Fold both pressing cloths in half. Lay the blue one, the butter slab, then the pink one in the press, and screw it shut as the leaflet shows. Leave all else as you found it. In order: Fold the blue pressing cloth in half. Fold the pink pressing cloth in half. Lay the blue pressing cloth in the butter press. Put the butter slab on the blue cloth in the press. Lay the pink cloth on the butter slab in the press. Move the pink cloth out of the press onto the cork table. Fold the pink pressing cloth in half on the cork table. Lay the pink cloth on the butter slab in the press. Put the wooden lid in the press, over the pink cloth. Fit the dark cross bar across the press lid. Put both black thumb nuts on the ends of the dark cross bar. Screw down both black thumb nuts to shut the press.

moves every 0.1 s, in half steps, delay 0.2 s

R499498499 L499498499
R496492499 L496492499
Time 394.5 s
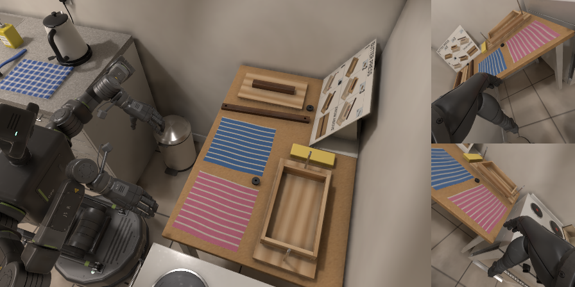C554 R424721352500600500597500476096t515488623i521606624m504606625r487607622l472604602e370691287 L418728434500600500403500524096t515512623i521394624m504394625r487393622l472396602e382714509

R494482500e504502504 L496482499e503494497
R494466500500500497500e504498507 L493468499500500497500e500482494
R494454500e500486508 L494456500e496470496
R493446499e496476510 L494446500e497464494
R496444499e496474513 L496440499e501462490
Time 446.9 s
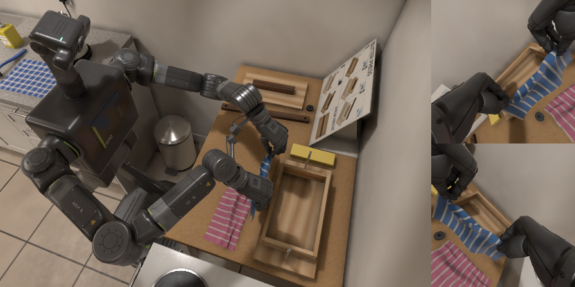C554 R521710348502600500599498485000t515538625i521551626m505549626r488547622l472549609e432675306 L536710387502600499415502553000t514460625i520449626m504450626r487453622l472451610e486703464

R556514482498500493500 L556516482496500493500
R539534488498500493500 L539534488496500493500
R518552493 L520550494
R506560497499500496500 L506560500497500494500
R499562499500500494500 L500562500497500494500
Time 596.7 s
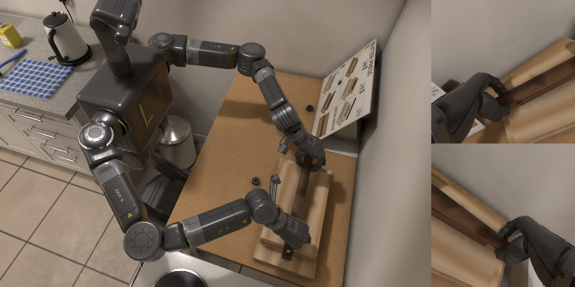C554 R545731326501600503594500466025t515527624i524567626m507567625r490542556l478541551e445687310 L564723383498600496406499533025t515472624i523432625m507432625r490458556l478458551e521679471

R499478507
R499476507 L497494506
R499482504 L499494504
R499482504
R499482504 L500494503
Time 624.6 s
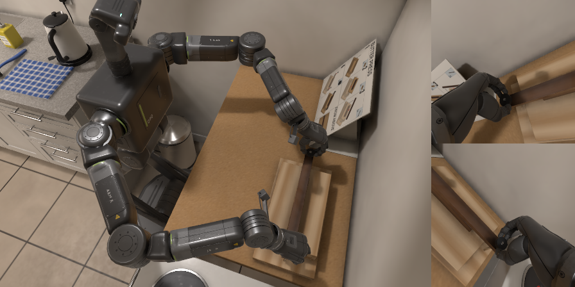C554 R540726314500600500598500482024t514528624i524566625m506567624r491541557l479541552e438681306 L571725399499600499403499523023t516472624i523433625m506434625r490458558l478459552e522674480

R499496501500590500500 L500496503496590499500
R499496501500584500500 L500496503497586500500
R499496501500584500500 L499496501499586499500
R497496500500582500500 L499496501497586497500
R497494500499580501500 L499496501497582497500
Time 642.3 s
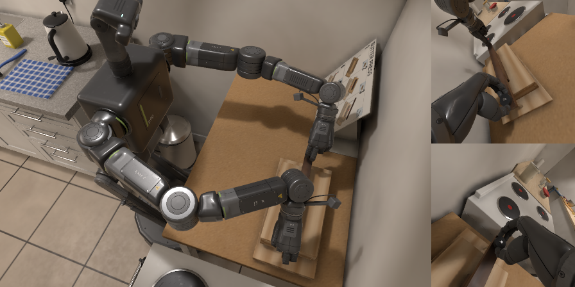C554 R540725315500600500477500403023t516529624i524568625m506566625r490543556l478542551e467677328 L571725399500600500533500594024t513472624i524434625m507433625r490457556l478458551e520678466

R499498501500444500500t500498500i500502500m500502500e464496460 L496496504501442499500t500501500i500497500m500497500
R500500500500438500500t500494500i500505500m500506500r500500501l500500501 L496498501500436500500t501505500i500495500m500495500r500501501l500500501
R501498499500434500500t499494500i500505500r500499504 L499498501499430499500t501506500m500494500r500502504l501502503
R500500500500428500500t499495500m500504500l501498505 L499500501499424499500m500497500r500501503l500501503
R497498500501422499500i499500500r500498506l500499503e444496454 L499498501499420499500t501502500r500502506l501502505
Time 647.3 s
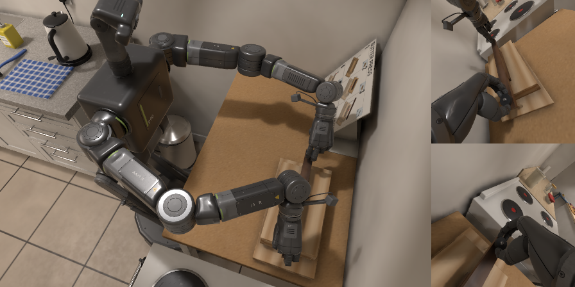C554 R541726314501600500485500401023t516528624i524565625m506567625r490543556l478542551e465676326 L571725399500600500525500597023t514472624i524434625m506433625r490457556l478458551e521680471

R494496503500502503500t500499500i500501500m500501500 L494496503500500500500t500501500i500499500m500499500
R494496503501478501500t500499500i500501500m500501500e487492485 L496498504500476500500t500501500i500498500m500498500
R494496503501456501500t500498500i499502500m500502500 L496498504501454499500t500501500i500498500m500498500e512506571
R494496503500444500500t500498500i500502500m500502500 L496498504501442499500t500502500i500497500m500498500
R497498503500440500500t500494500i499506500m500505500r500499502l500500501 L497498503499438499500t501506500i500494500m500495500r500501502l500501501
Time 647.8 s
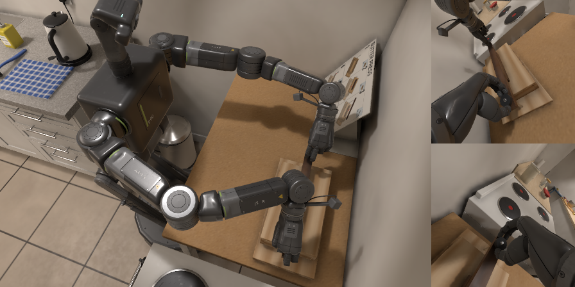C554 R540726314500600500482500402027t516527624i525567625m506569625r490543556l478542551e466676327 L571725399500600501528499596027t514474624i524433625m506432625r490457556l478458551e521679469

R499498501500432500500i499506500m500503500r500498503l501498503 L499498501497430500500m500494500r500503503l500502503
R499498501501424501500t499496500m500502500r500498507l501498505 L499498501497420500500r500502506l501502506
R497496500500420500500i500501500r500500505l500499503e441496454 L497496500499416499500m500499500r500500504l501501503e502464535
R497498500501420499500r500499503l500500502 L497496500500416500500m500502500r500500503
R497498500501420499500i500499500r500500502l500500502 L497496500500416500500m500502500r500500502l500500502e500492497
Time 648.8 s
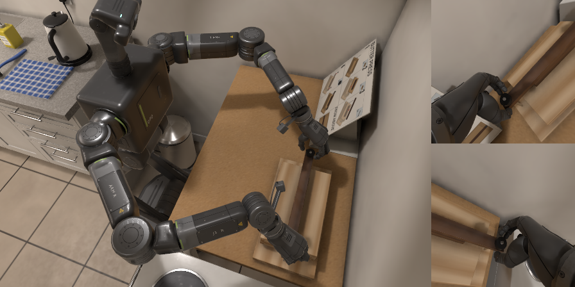C554 R540726315499600500589501455039t515520624i524574626m506573625r490541564l478540557e441676307 L571725399500600501414500550039t515480624i524426625m507426625r490459563l478460557e523674486

R497500500500414500500r500499501l500500501 L499498501500410500500l501501501
R500498503499416499500 L499498501500412500500
R500498503500414500500i500499500 L499498504500412500500
R499496504500418500500t500505500i500493500m500494500 L497500503501416499500t500494500i500505500m500506500e472502403
R499496504500426500500t500511500i500488500m500489500 L497500503501424499500t500489500i500511500m500511500
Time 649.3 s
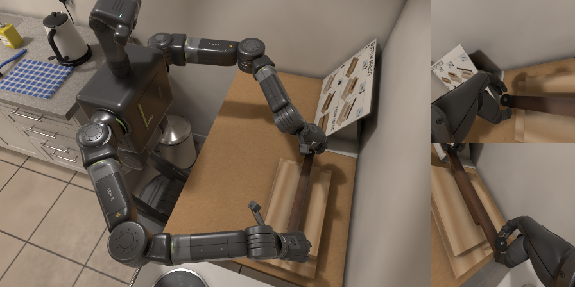C554 R540726314499600500595501530039t515520624i524574626m506573625r490540566l478539559e440679307 L571725399500600500404500472039t515480624i524426625m507426625r490459566l479461560e521674468

R497498503499430499500i500494500 L497496503500428500500t500489500m500511500
R499496504499440499500t500505501i500494500m499500500 L496496504500438500500t500497500i499500500m500501500
R497496503500464500500t500503499i499496499m500498499 L496498504500464500500t502491497i499501499m499502498r500500498l500500498
R497498503500496500500t500511497i499492498m500494497r500500497l501500498 L497498503500498500500t503483494i498505498m499506496r500500497
R497498503497532500500t500518494i498491497m500491497e463500467 L500498506500534500500t503481494i499509498m499509496l501500497
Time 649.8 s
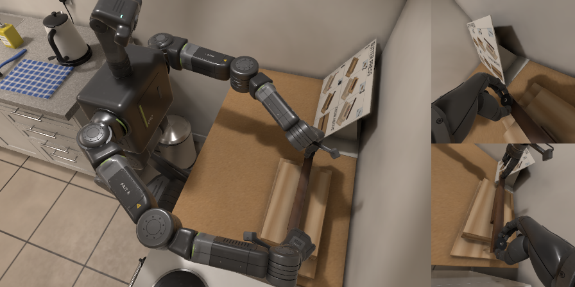C554 R540726314500600500559500581025t516526625i524566626m506567626r490540566l478539559e456680317 L571725399500600501442501419025t514474625i524433625m507434626r490459566l479461560e513675445

R497498503497556500500t500514496i499493498m500493498r500500497l501500497 L500498506500558500500t503481494i499511497m500509497r500500497
R497496503500568500500t500516496i499491498m499491498r500500497 L500496506500572500500r500500497l501499497
R499498501501576499500t502517495i499490497m499489497r500500497l501500498 L500496503500578500500e531490589
R499498501500586500500t503520494i498489497m499488496r500500497l501500498 L500496503499588501500r500500497l500500498
R496496501499588499500t503521493r500500497l500500498 L500496503499592501500l500500498
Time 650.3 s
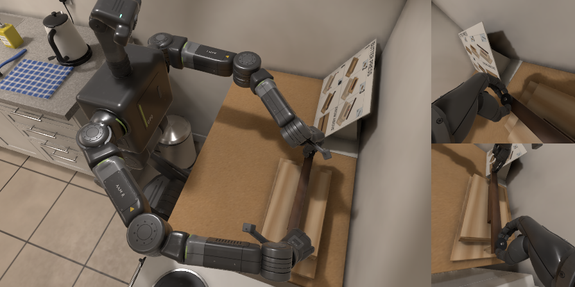C554 R540726315499600500578500563023t514527624i524564626m506566625r490540563l479540557e448680311 L571725399500600501421501438022t515471624i524433625m506435624r490460562l479461556e517675455

R496498501499586499500l500500498 L499496501499590501500t501481494r500500497l500500498e515498587
R496498501500586500500r500501497l500500498 L499496501500590500500
R497496500500574500500 L497496500500576500500r499499498l500499498
R497496500500554500500t504519494m500487495l500501498 L497496500497556500500
R497496500500540500500 L497496500497540500500
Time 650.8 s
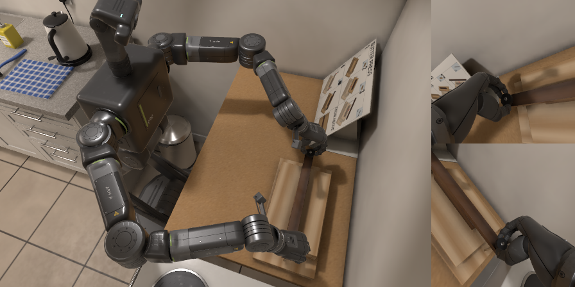C554 R540726315500600500600500495022t513528624i524564626m506567626r490540559l479540553e438675305 L571725399500600502401500510022t516471624i524433625m506436624r491460558l479460553e522673478

R497496500499534501500t505520494i498489496r500501499 L494496500500534500500t499481494m500506498r500499499l500499499
R494496500499532501500 L496496499500532500500e500496514
R494496500499534501500r500501499l500501499 L496496499499534501500
R494496500499534501500 L494496500499534501500t498481494r500498499
R494496500499532501500 L494496500500534500500e500498508
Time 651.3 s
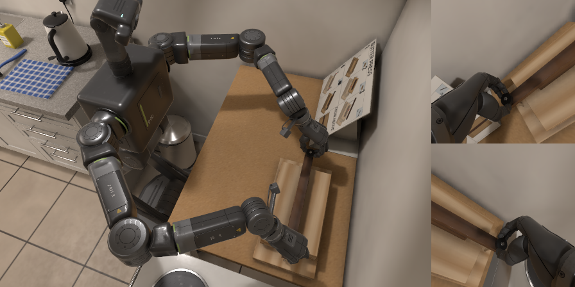C554 R541726315500600500591500458022t513528624i524563626m506567626r490541557l478541551e440674306 L571725399501600501412500547022t517471624i524433625m506436624r490458556l478459551e523674486

R496496501500492500500t506520494r499502499 L497496500500492500500
Lt496482494
hold
hold
hold
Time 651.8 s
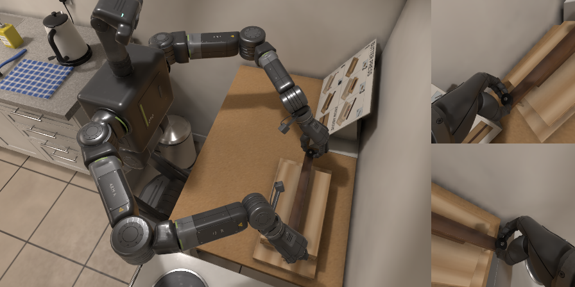C554 R540726315501600500587500451022t515528624i524564626m506567626r490543556l478542551e441674307 L571725399500600501416500554022t516471624i524433625m506436625r490457556l478458551e523673487

R499496501499534501500 L499496501500534500500
R499498501499566501500 L500496503499568501500
R500496500499584501500e560494536 L500498503497586500500
R500496500499584501500 L501498501497586500500
R497496500499572501500t508520494m499486495 L499496499499576499500t493482494
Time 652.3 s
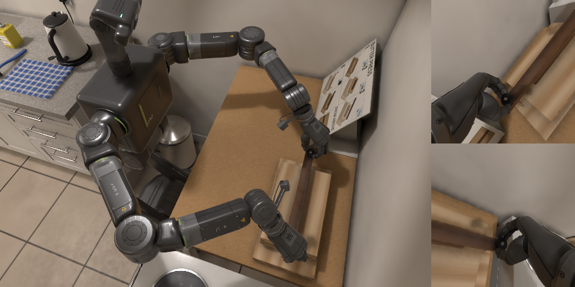C554 R541726315500600500575500434022t513528624i524564625m506567626r490543556l478542551e445674309 L572725399500600501429499570022t517471624i524432625m506436625r490457556l478458551e522675489

R497498500500500500500 L497498500500500500500
Rt511520494m499485494 Lt489481494i499512497m501502499
hold
L497498500
hold
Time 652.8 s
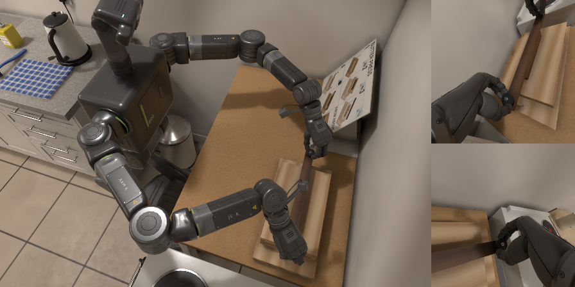C554 R541726315500600500554500416022t513528624i524563625m506566626r490543556l478542551e450674313 L572725399500600500452500588022t518471624i524432625m506437624r490457556l478458551e522678489

Lt494483494i499511497m500504498
R497498500500530500500 Lt496492498i500505499m500502499
R499498499500572500500e559498546 L497498500500500500500t500501500i500500501m500500501
R499498499500604500500 Li500499500m500499500
R497496497500616500500t511521494i498492498m499487495 L499498501500498500500t500501500i500498500m500498500
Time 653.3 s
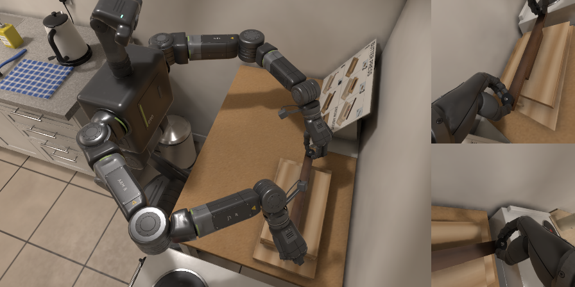C554 R541726314500600500549500413022t513527624i524563625m507566626r490543556l478542551e452674314 L572725399500600500451500587022t517471624i523432625m506436624r490457556l478458551e522678489

R497498503500482500500t507510498i499497499m499493498e490500490 L499498501500500500500t499502500m500497500
Rt503500500i500501500m500499500 Lt499503500i500497500m500496500
Rt502499500i501502500m500501500 Lt498507500i500495500m500492500r500501502l500501501
R497498500t497499500i500501500 L496496499i500496500r500502506l500502505
Rt497498500i500502500m500502500 Lt498504500i500498500r500502504l500501504
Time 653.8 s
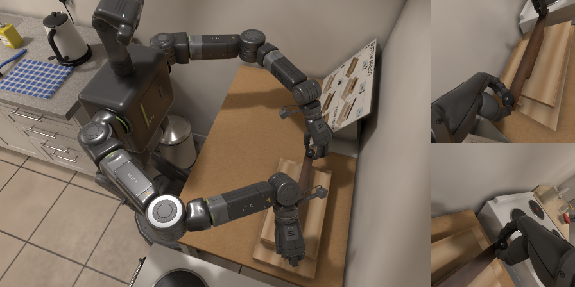C554 R541726314500600500521500402023t515526624i524563625m507567626r490543556l478542551e458674319 L572725399499600500451500587029t517475624i524429625m506433625r490457556l478458551e523678489

Rt498497500i499503500m500503500 Lm500498501r500502507l500500505
Rt500493500i500510500m500506500r500499502l500499501 Ll501501504
Rt502495500i500508500r500498506l501498505 L492484506500496500500r500501505l501501504
R494496500r500498504l500499504 L480456517500490500500
R493496502499482499500t502500500m499501500r500499507l501499506 L465440536500480500500
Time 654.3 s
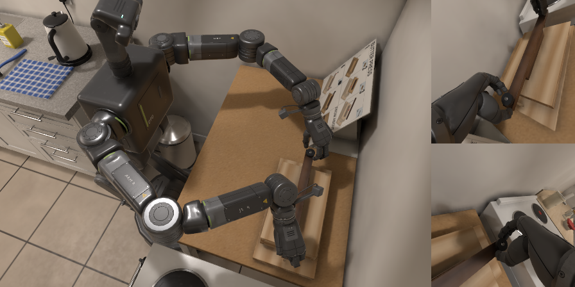C554 R541726314500600500524500403032t512522624i524568625m507571626r490543556l478541551e458674318 L572725399499600500451500587040t515481624i524425625m506426625r490460564l478460557e522678489

R494496503500442500500r500499505 L448450553500468500500
R496498504500406500500r500499505l501499504 L436468566500460500500
R496498501500390500500r500500502e426500450 L430478569500458500500
R497498500500390500500r500500501 L433482566500460500500
R499496499500396500500e452498472 L437484562501462501500
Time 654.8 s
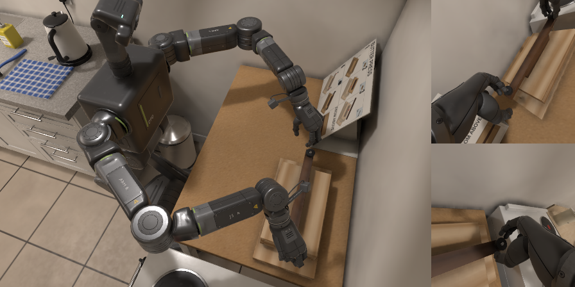C554 R541726314499600500556500417039t514520624i524573625m506574626r490540565l479539558e450675312 L563715409500600499434500575040t515481624i524425625m506426626r490460566l479461559e521671502

R500498500501404499500 L444488557501466501500
R501496501501410499500 L465492536501478501500e490486524
R499498501501414499500
R500498500500416497500
R499498499501416499500 L500498500
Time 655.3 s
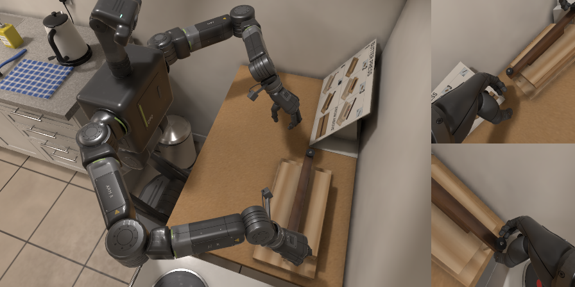C554 R540726314499600500599501490039t515520624i524573625m506574626r490540566l479539559e439675306 L548712423501600499415501552040t515481624i524425625m506426626r490460566l479461559e516668515

R499496501500414500500t500501500i500499500m500498500
R499496504499420499500t500507500i500493500m500492500
R499498504499426499500t500512500i500489500m500488500
R499498501500432500500t501505499i499498500m500497499
R499496501500442500500t501512497i499496498m500496497r500500498l500501498
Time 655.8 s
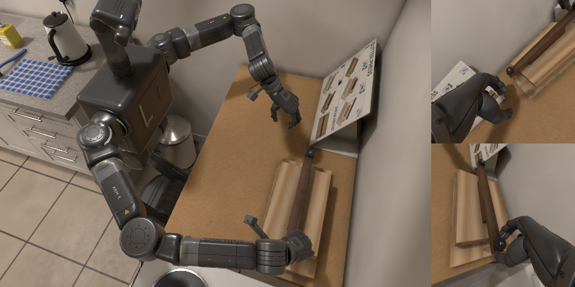C554 R541726314500600500581500558035t515521624i524572625m506572626r490540566l479539559e447680311 L548712423500600500414500552040t515481624i524425625m506426626r490460566l479461559e516667515

Rt501518494i498492497m500494496r500500497l501500497
R497496503499500499500t500520494i499490497m500492497
R499496501497534500500t499520494r500500497l501501498
R497496500497556500500r500500497l501501498
R499496501499568499500t500514497i499494499m500495499l500500498e428500447
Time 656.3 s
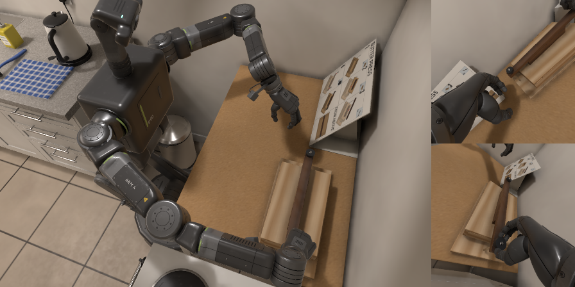C554 R541726314500600500556500583024t517527624i523566625m506566624r490540563l479539557e459679320 L549712423500600500414500552040t515481624i524425625m506426626r490460566l479461559e516667515

R499496501500576497500t502513497r500500497l500500498
R500496503501582499500t505515496i499494499m500494498l500500498
R499496504501578499500t507518495i499492498m500493497r500501497l500501498
R499496504501558499500t510519495m499492497l500501498
R499496501500484500500t513519495i498493498r500501498
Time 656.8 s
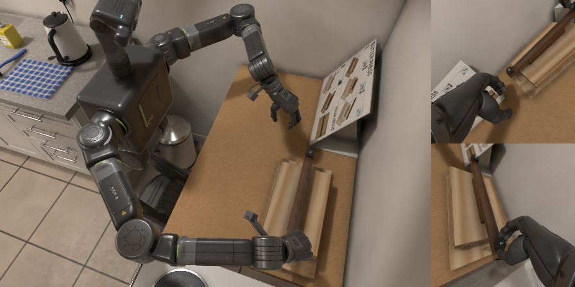C554 R540726314500600499592501539022t509528623i524565625m506566625r490540559l479540554e442679308 L548712423500600500414500552040t515481624i524425625m506426626r490460566l479461559e516667515

Rt516518495m499490497r500501498l500501499
Rt516518495l500501499
hold
Ri498492497m500492497r500502499
Rt509513497i498494498m500495498r500501500
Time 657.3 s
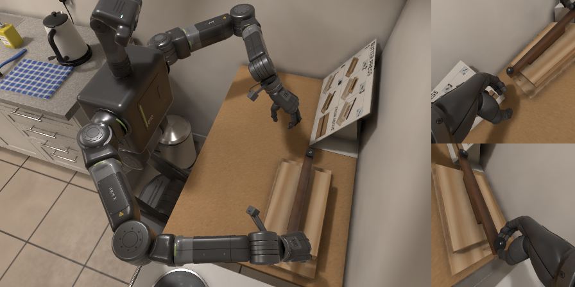C554 R540726314500600500594500534022t509529624i524565625m506565625r490542556l478542551e441679307 L548712423500600500414500552040t515481624i524425625m506426626r490460566l479461559e516667515

R499498504500500500500t502503500i500499500m500499500r500499500
Rt500499500i500501500m500501500
R499498504500498500500t500499500i500501500m500501500r500499500
R493490502500500500500t501498500i500502500m500502500
R477462500500508500500t502498500i500503500m500503500
R458440498500518500500t503493500i500507500m500507500r500499502l500499502
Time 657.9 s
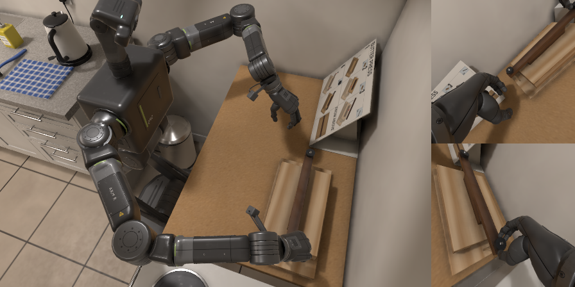C554 R540726314500600500594500535025t508527624i524566625m506567625r490541556l478542551e441679307 L548712423500600500414500552040t515481624i524425625m506426626r490460566l479461559e516667515

R429442495500530500500t504493500i499507500m500506499r500499504l501498503
R409462493500538500500t504495501i499504501m500504500r500499507l501498505
R402474492500540500500t504498500l500499503
R405478492500542500500e406482479
R404478493501542501500t502500500r500500502l500500502e411484486
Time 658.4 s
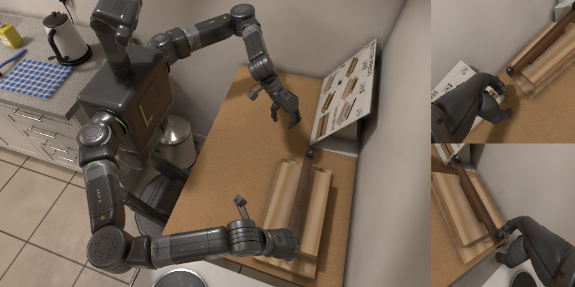C554 R528716313500600500599500517040t512520624i524574625m506575625r490540560l479540554e427675301 L548712423500600500414500552040t515481624i524425625m506426626r490460566l479461559e516667515

R415482496501538501500r500500502e422488491
R449488498501522501500r500500502
Rr500500502l500500502
hold
hold
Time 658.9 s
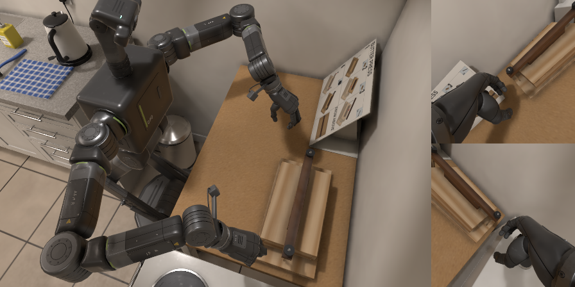C554 R507712311500600500599500485040t515519624i524574626m506575625r490540565l478540557e406672297 L548712423500600500414500552040t515481624i524425625m506426626r490460566l479461559e517667515

Rl501500501
hold
hold
hold
hold
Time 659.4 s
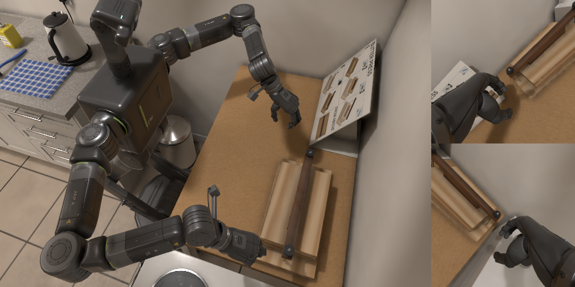C554 R507712311500600500599500485040t515519624i524574626m506575625r490540566l479539559e407672297 L548712423500600500414500552040t515481624i524425625m506426626r490460566l479461559e517667515

hold
hold
hold
hold
hold
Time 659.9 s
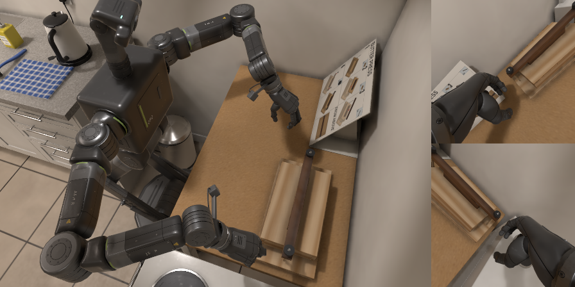C554 R507712311500600500599500485040t515519624i524574626m506575625r490540566l479539559e407672297 L548712423500600500414500552040t515481624i524425625m506426626r490460566l479461559e517667515

hold
hold
hold
hold
hold
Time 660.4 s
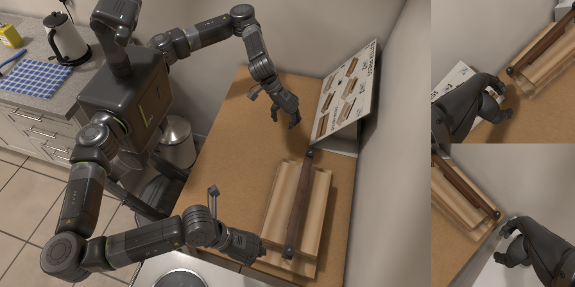C554 R507712311500600500599500485040t515519624i524574626m506575625r490540566l479539559e407672297 L548712423500600500414500552040t515481624i524425625m506426626r490460566l479461559e517667515

done
